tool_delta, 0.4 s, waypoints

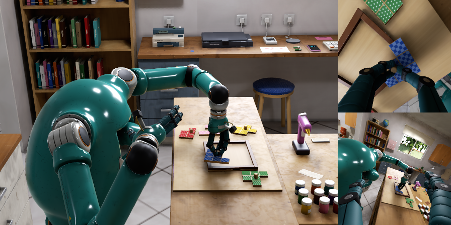R -53 569 1212, 9 7 99, 90 -42 -5, 126, tips 0 -75 146, 12 74 147, -12 74 147. L 168 888 1623, 1 100 1, -76 1 -64, 2, tips 0 12 146, 12 -7 147, -12 -7 147. Base. Camera 965, -1 41 91, 100 2 0

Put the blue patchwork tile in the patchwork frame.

R500500500 L501471514501500472498t500491496i500507497m500507497 B500500500
